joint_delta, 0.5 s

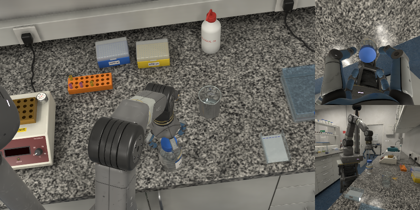R joints -22 18 114 -1 44 138, 351 132 170, 6 2 -100, -43 -90 -4, 69, tips 0 -41 123, 41 0 123, 0 42 123, -41 0 123. Torso joints 332. Camera -98 -324 1283, 39 41 -83, 64 -77 -8

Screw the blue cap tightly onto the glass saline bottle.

R501230736507315494501t500500500i501500500m500501500r499500500
